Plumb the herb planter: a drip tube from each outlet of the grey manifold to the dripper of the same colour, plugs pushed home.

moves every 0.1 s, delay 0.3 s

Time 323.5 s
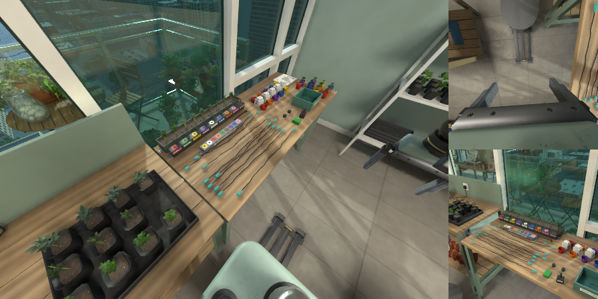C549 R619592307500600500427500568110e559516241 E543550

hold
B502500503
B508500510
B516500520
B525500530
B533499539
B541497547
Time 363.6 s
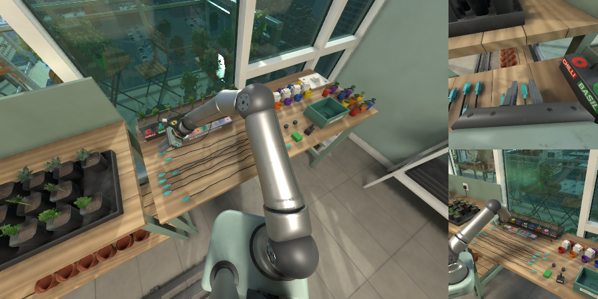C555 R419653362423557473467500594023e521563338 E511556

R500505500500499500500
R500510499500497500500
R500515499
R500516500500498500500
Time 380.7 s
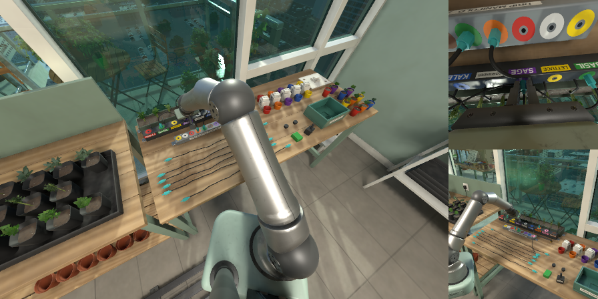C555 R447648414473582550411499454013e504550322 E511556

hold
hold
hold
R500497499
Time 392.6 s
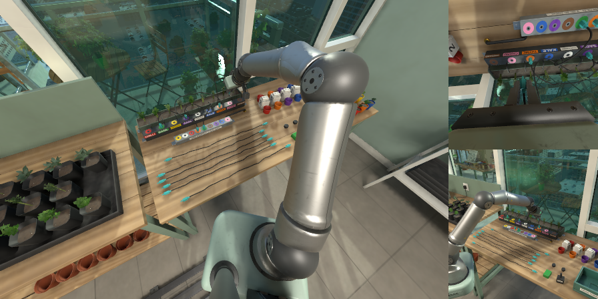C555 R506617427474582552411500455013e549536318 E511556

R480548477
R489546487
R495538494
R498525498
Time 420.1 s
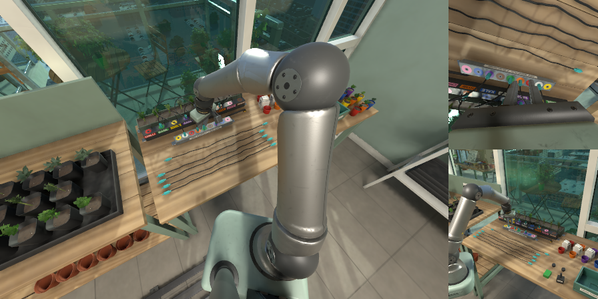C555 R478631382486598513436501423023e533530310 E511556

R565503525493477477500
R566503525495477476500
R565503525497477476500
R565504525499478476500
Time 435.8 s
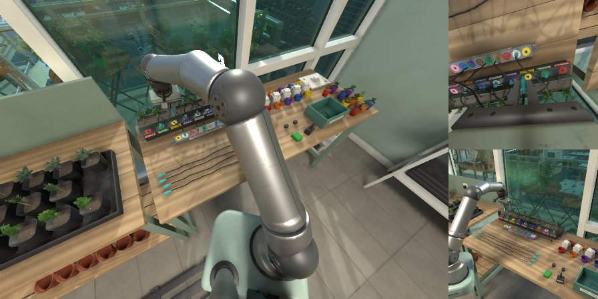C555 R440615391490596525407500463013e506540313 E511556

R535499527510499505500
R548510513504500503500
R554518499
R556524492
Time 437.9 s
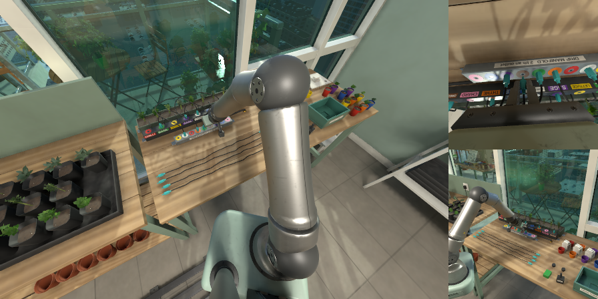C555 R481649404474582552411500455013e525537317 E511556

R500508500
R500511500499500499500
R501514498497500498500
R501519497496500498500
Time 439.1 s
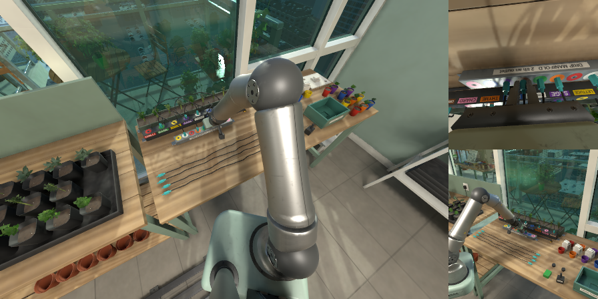C555 R481654404474582551411500455013e524539319 E511556

hold
hold
hold
R500499500500500500500
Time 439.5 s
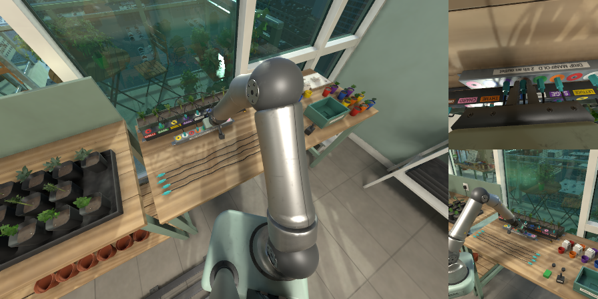C555 R481654404474582551411500455013e524539319 E511556

hold
hold
hold
hold
R500500500500500500500
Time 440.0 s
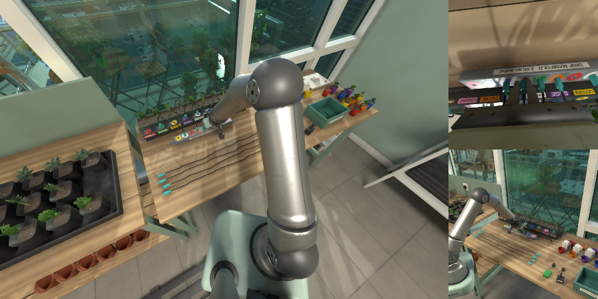C555 R481654404474582551411500455013e524539319 E511556

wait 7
R500500500500500500510
hold
hold
hold
R501499499
R502492496501500501500
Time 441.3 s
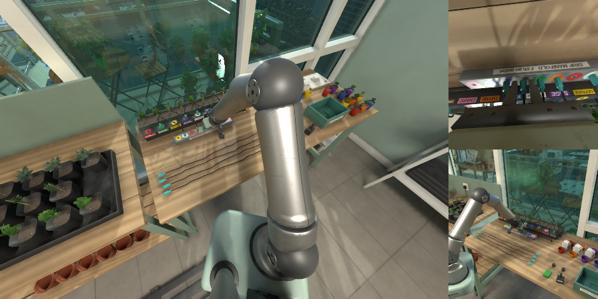C555 R481654404474582551411500455023e524539319 E511556

R505483492501499500500
R511474485496495497500
R517469480491490494500
R525468479487484491500e548488490
R530471480484479487500e539494494
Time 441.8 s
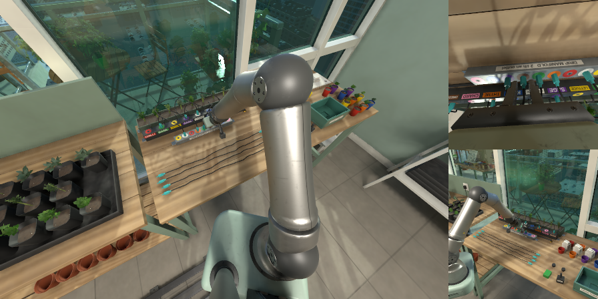C555 R483648401474582550412500453023e526536316 E511556

R536477482482477485500e529500499
R541483485483477484500
R545490490485477482500
R547496493486477480500
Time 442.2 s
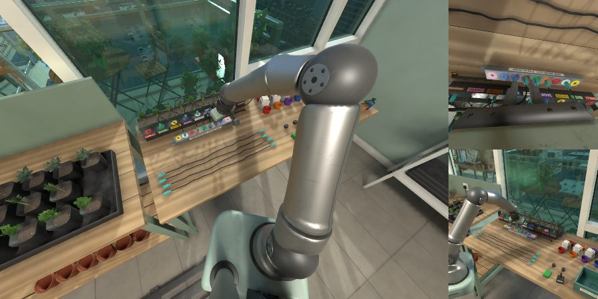C555 R494635392478594526427502432023e544531312 E511556

R549501495488477479500
R549502496490477478500
R549502497493477477500
R549503498495477477500
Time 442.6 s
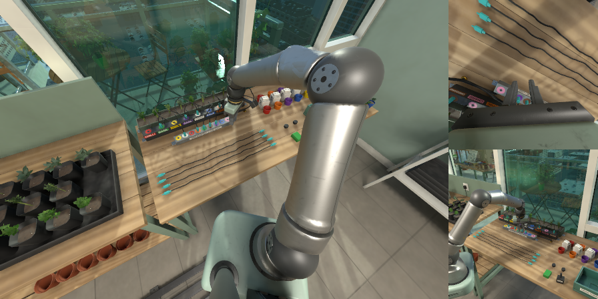C555 R514632388501600500455501411023e550533314 E511556

R550503497496478476500
R548504497498478476500
R547508497501477476500
R546512497503477476500
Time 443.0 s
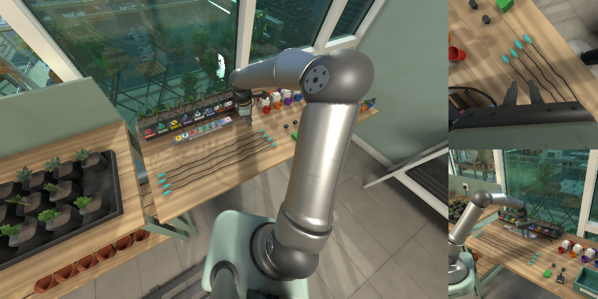C555 R536633386535594497489501401023e548534316 E511556

R541520498505477477500e494501502
R534529499506478479500e494508510
R522535499506483484500e492515519
R511534499505488489500
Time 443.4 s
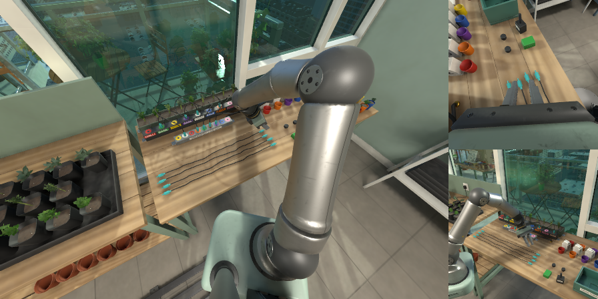C555 R556637385564575516523501403023e545532313 E511556

R505525499502493494500
R501515499
R500507500
R500502500
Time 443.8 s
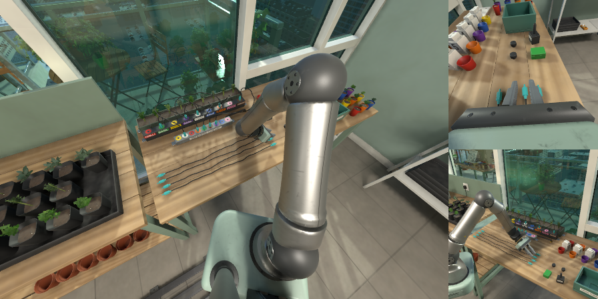C555 R565651384573558536545500411023e542538320 E511556

hold
hold
R500505500
R500511500
R500515500501500499500
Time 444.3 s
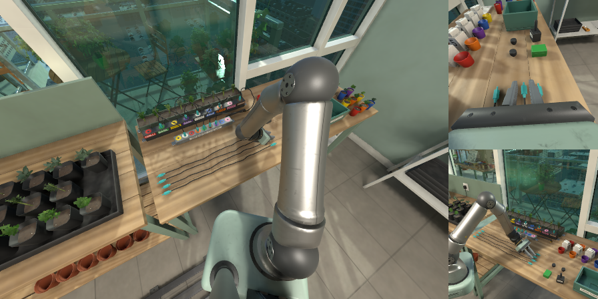C555 R565654384573558537546500411023e542540323 E511556

R500515500
R500512500500500500500
R500506500
R500502500
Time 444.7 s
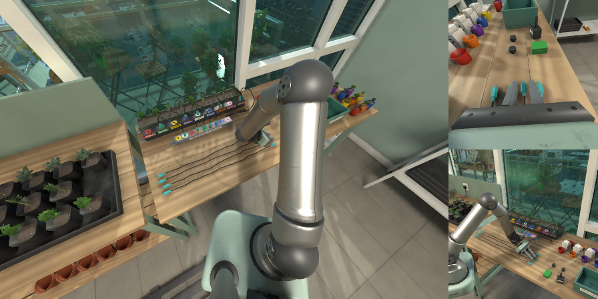C555 R565658384573557537546500411023e541543326 E511556

hold
R500500500500500500477
hold
hold
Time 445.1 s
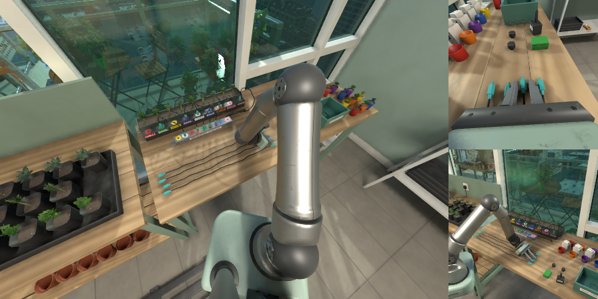C555 R565661384573557537546500411023e541546328 E511556

hold
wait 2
R500491500500501501500
R500479501499503502500
R500462501497508507500
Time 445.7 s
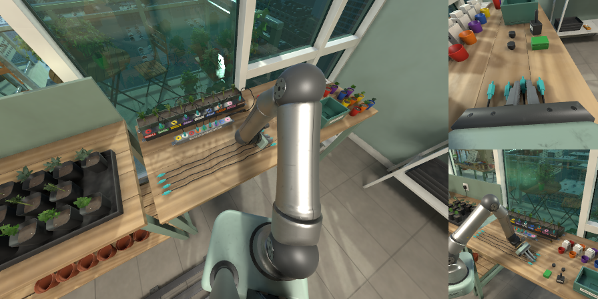C555 R565661384573557537546500411013e541546328 E511556

R499449503495513512500
R496443505494517516500e518473467
R490443509494519519500e518483475
R480448514496520520500e512493488
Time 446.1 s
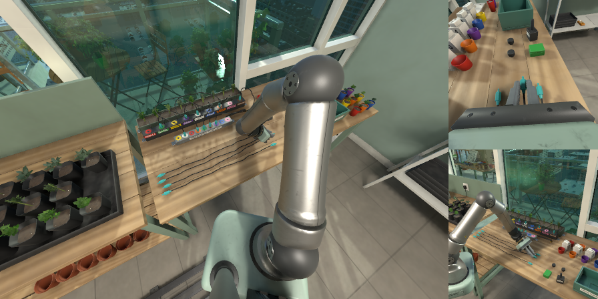C555 R565649384571564529537501407013e543539321 E511556

R469454519497521521500
R459467525498522522500
R452478529501522522500
R448486530503523522500
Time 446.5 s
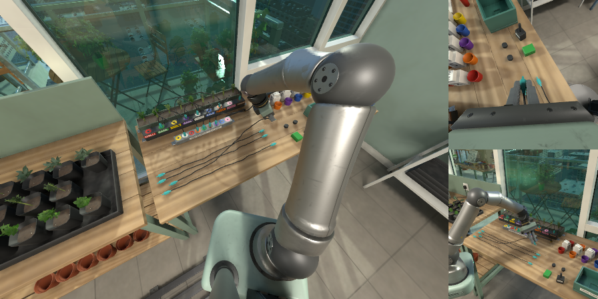C555 R558624390555583506509501400013e549530311 E511556

R446490529505523522500
R447493529507522522500
R447494529508522521500
R448494529510523520500
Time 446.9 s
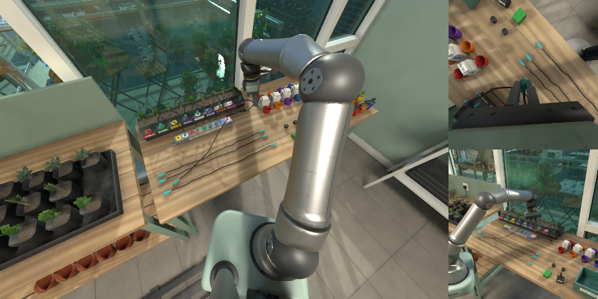C555 R537614402523597495474501403013e549537319 E511556

R447495528512523519500
R447496526515523518500
R447500526516523517500
R449510525517523516500
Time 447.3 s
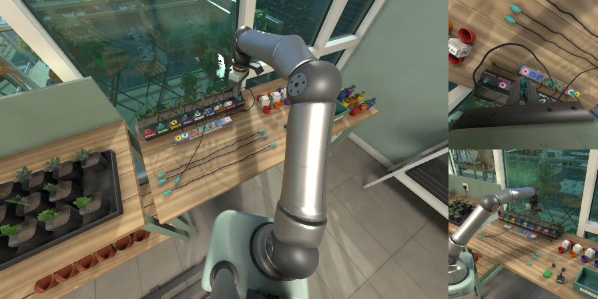C555 R513611415492599506443500418013e547543326 E511556

R455524523518522514500
R467540517515517510500
R479553512511512506500
R489557508506506503500
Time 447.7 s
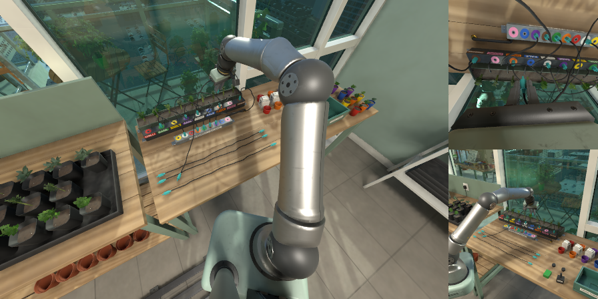C555 R491613427475590535419500442013e541542325 E511556

R494552504
R495540500
R493525497
R492512496500500500500
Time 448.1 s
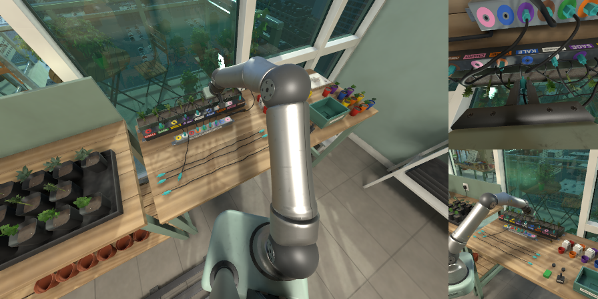C555 R482634432474582551411500455013e533546328 E511556

R494505497
R496501498
hold
R500500500
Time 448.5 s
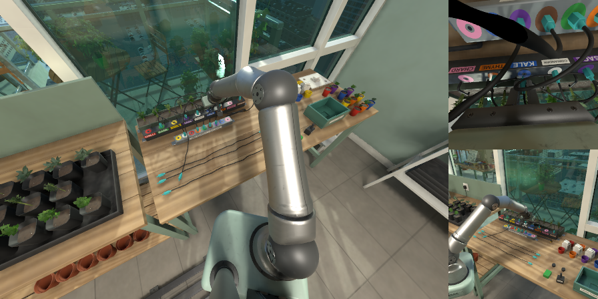C555 R479644431474582551411500455013e530550331 E511556

hold
hold
R500501499
R501503499
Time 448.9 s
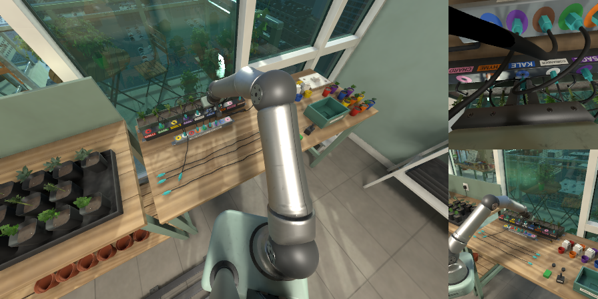C555 R479644431474582551411500455013e529550331 E511556

R501505500
R500508500
R500512499499500499500
R501517498497500498500
R502522498496500498500
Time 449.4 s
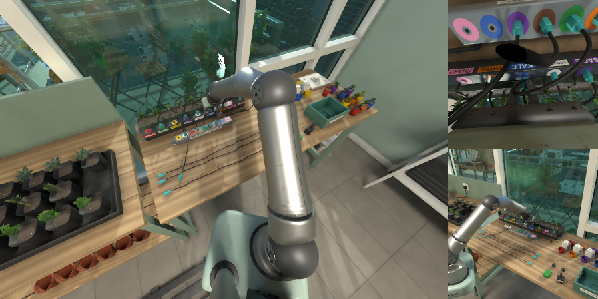C555 R479645431474582551411500455013e529551331 E511556

R502527497495500498500
R502525497
R502521497
R501510498497500499500
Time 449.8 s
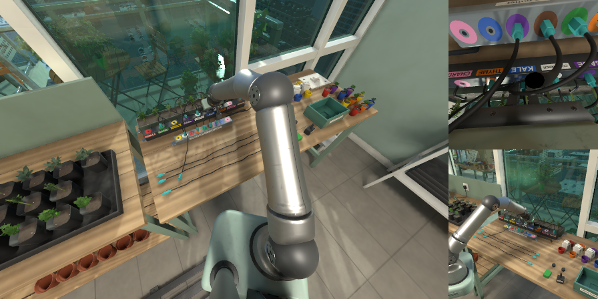C555 R478648431474582551411500454013e528552333 E511556

R500499500500500500500
R500497500
hold
R500496500
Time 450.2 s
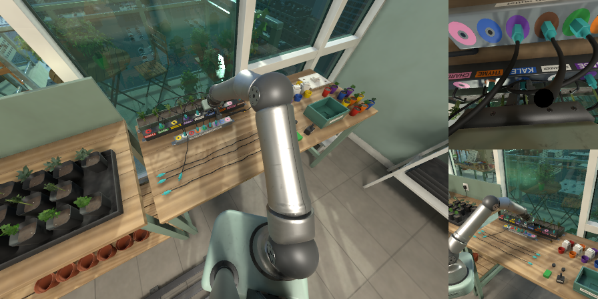C555 R479648431474582551411500454013e528552332 E511556

hold
R500500500
hold
hold
hold
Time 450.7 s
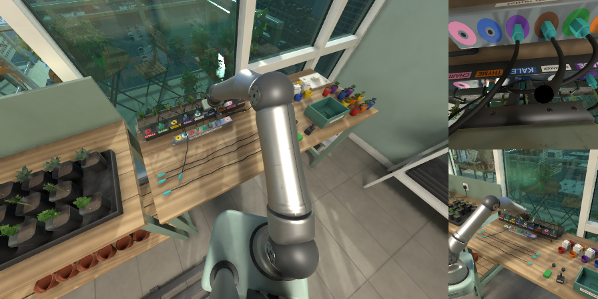C555 R479648431474583550411500454013e528552332 E511556

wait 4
R500500500500500500510
hold
hold
R501496498
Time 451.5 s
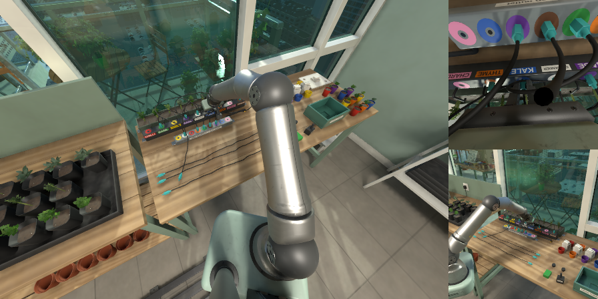C555 R479648431474582551411500454018e528552332 E511556

R503489495500500501500
R506475490500501500497
R508461485499501499497
R506451480494502497500
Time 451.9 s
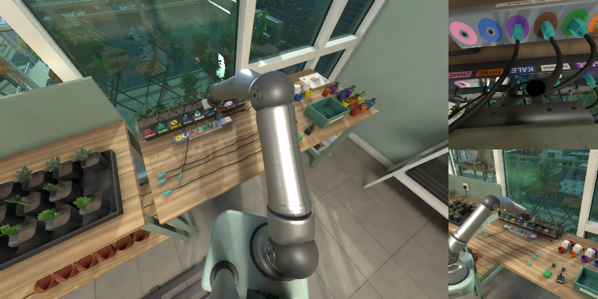C555 R479646430474582551411500454023e528551331 E511556

R504447478488505495500
R496455469483507493500
R487468456479509491500
R481485445477510491500
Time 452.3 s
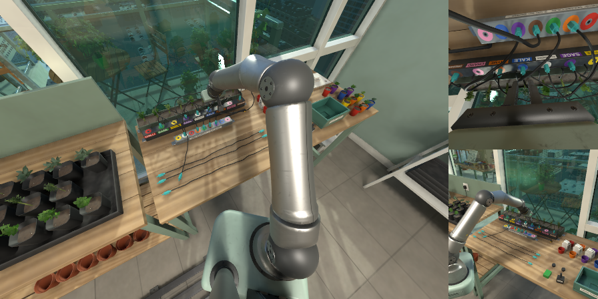C555 R482628423478586546410500457020e531541323 E511556

R478498438476510491500
R477506435475510492500
R476510434474510493500
R476511433474510494500
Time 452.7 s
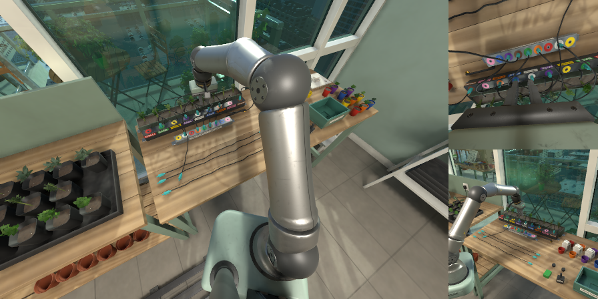C555 R476617402493598519405499470020e525536316 E511556

R476511432474511495500
R476511432473511497500
R476512433473510498500
R476516436474510499500
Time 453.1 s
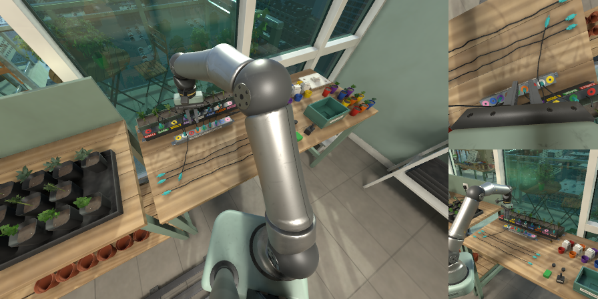C555 R465620373503598482401500485020e517537315 E511556

R478522439474510499500
R482533449474510500500
R485544461476509502500
R490548474480508502500
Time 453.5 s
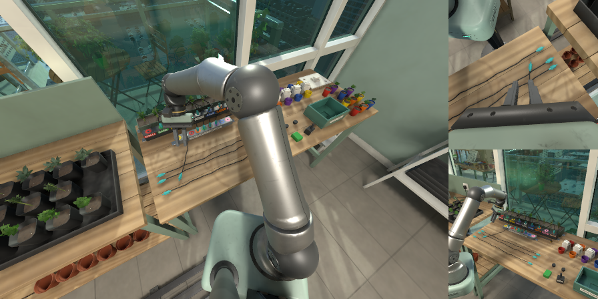C555 R455626345499584446400500501020e513540316 E511556

R495546486485506501500
R498536494491504501500
R499522498
R500511499
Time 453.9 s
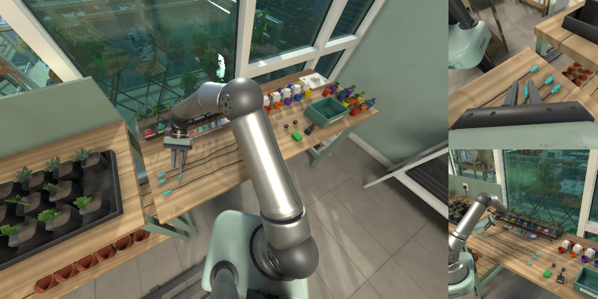C555 R449645330490562422401500513020e510552326 E511556

hold
R500501501500500500500
hold
R500500500
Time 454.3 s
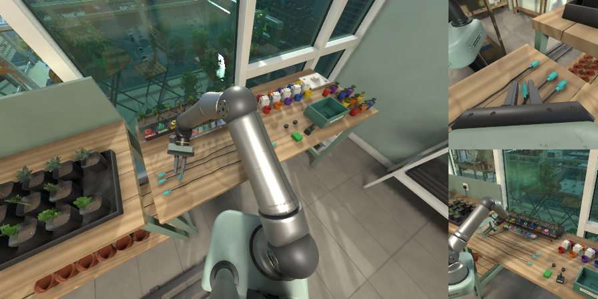C555 R449654329487558419401500516020e509561332 E511556

R500503499
R500508499500501500500
R500513500
R501515500500501500500
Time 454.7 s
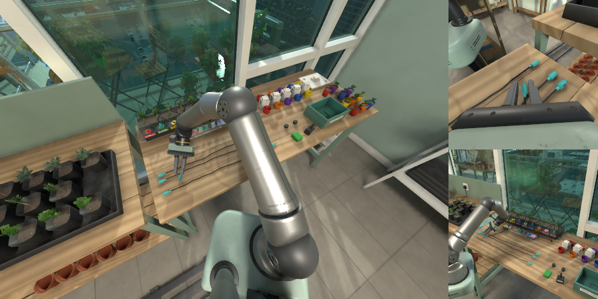C555 R449654329487557419401500516020e509561332 E511556

R500513500
R500508500
R500504500
hold
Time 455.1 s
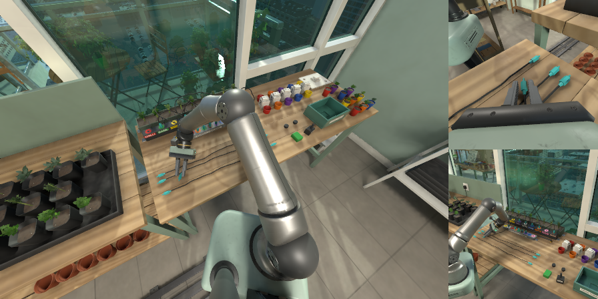C555 R449659328486557419402500517020e508564334 E511556

R500501500500500500480
hold
hold
hold
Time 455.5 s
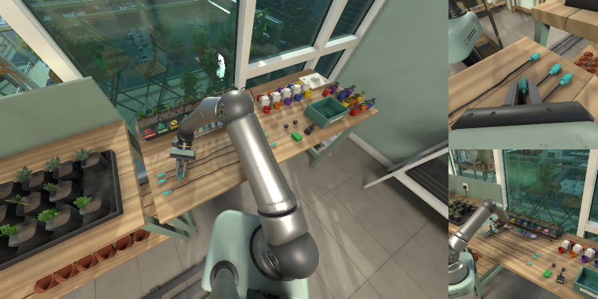C555 R449661329486557419402500517016e508565334 E511556

R500492500
R500480500502499500500
R500464501507496499500
R501452505513493499500
R506447512517490499500
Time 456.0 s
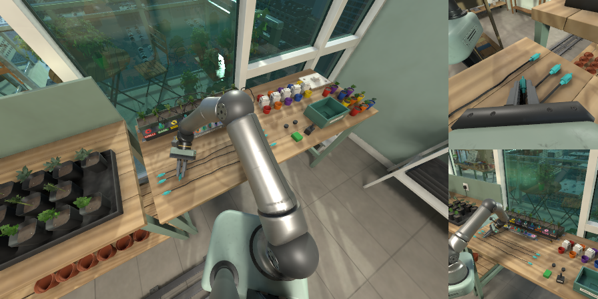C555 R449660328486557419402500517013e508564334 E511556

R512448521519488498500
R519458534521488499500
R525467544522487501500
R530478551523486502500
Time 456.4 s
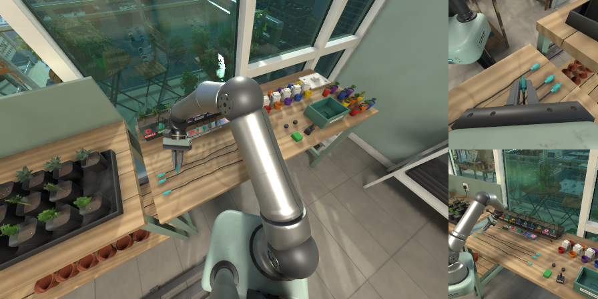C555 R450640331494571430400499507013e510548323 E511556

R532486554524486503500
R534489555524486505500
R535490556524486506500
R535491555523487507500
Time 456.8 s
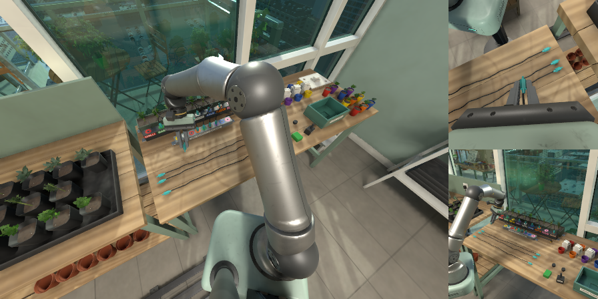C555 R461625350505590458401499487013e515537313 E511556

R535492554523487508500
R535493554523489509500
R535494553522492510500
R534502551521496511500
